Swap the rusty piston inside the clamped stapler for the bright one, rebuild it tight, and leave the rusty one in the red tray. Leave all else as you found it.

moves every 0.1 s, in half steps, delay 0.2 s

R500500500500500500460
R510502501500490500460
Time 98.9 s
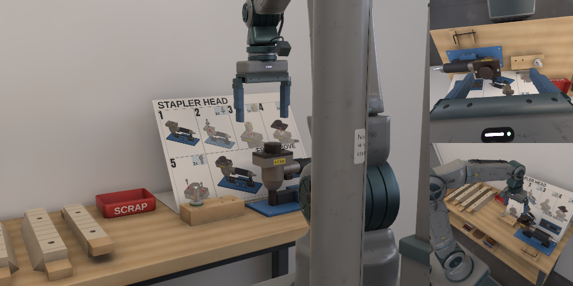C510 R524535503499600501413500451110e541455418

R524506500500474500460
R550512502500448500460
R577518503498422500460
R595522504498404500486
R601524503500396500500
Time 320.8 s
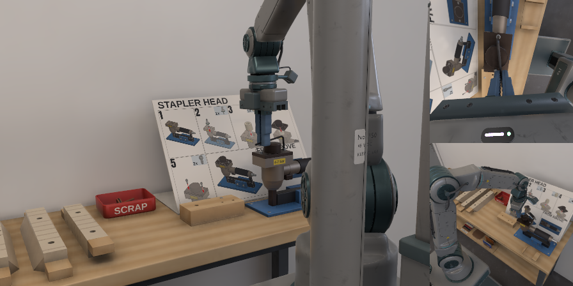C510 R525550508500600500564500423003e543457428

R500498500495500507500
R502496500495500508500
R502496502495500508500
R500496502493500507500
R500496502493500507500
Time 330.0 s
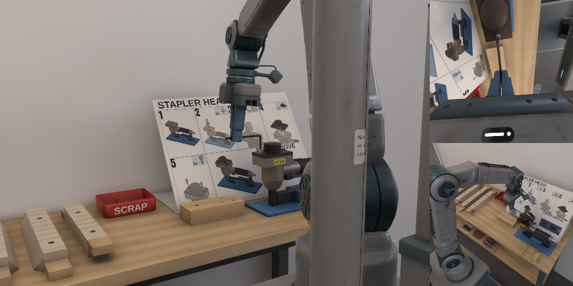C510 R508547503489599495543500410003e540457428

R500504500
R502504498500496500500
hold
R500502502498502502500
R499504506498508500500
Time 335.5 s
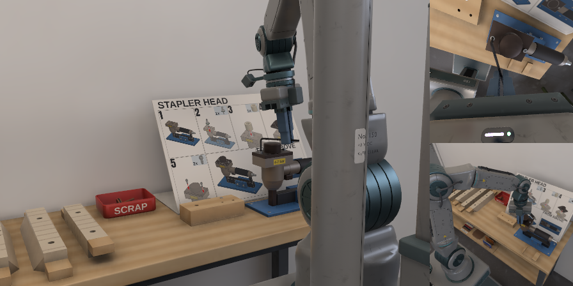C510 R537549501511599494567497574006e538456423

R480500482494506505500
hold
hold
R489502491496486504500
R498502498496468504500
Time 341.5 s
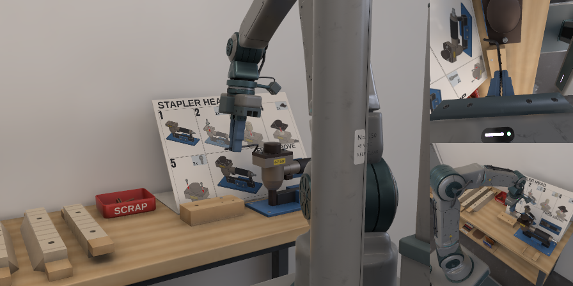C510 R508551505487599493549500413003e541458431

R568492426
R578500425
R588510446
R596520471
R597530505498500500500
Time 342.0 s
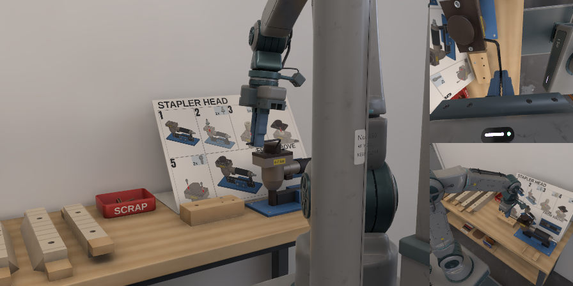C510 R524548489487599493549500413003e544455412

R595534534
R593536550
R589540550
R578550545
R566564538
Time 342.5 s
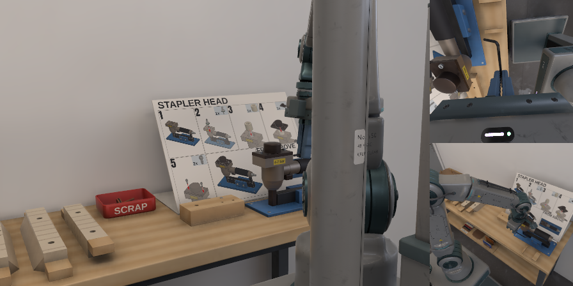C510 R550557494487599492549500413003e548456424

R542576524e530520562
R519580510
R506566501
R500546500
R498522500
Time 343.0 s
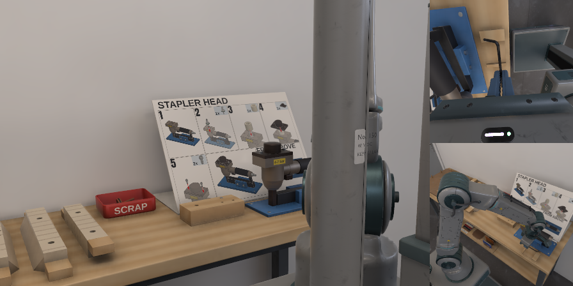C510 R563576501487599492548500413003e554462440

hold
hold
hold
R500514500500500500507
R500526498
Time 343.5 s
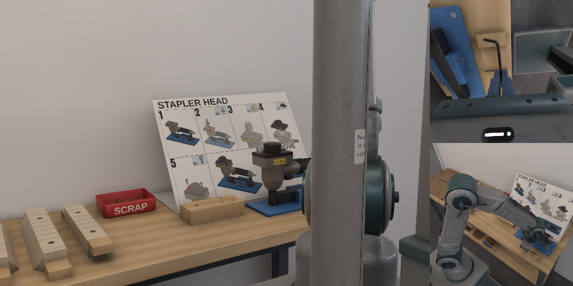C510 R562580501487599493548500412003e555462442

R500528500
R500522500
R500518500
R500518500
R500518500
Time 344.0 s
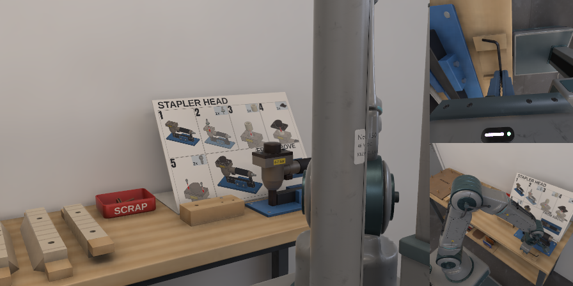C510 R562586501487599493548500412004e556464446

R498516500
R498510500
hold
R500502500
hold
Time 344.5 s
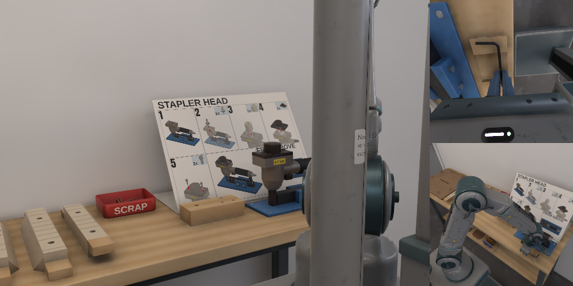C510 R562589501487599493548500412004e557465448

R500502500500500500512
hold
hold
hold
R500496500
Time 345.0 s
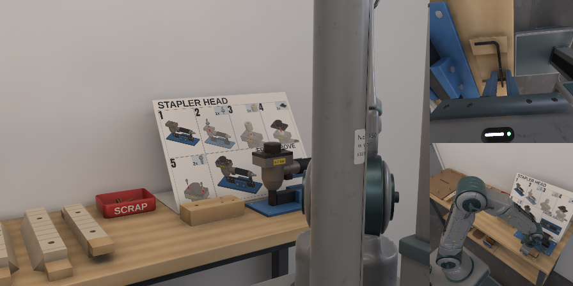C510 R562590501487599493548500412016e557466448

R500482500
R500464500500500500540
R502436496502500498540
R505412493503500494525
R511400487507500487500
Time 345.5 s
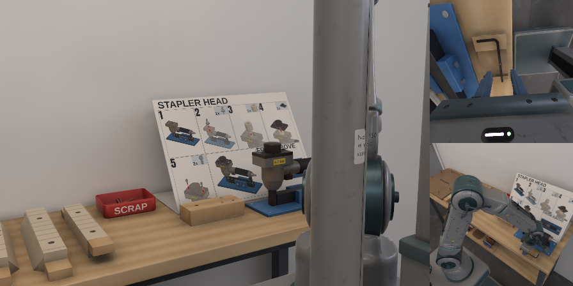C510 R562582501488599493548500412056e555463442

R517406482509500483500
R515430485507500485500
R509456491505500492500
R506480497502500496500
R502494498
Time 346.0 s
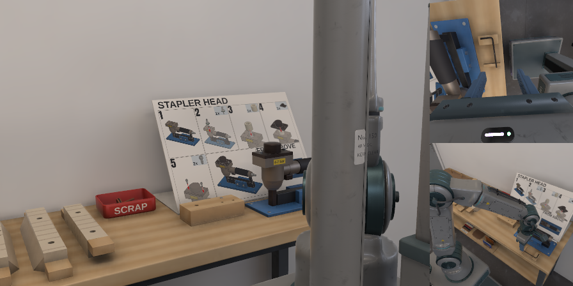C510 R566560497500600500548500412060e549456424

hold
hold
hold
hold
hold
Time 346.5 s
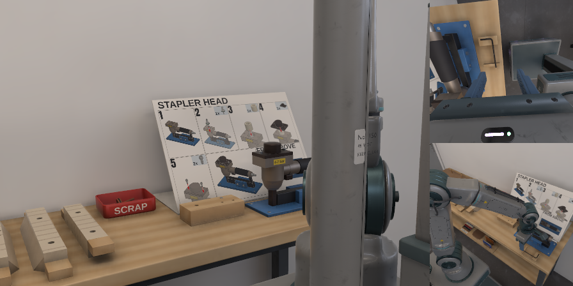C510 R566560497500600500548500412060e549456423

hold
hold
hold
hold
hold
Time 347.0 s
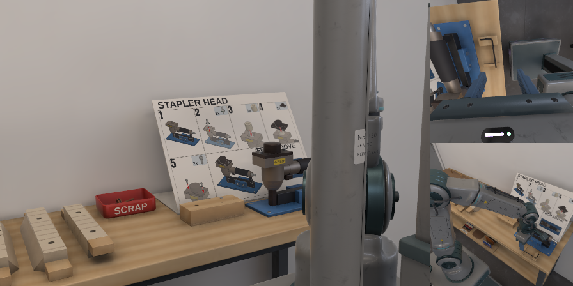C510 R566560497500600500548500412060e549456423

done
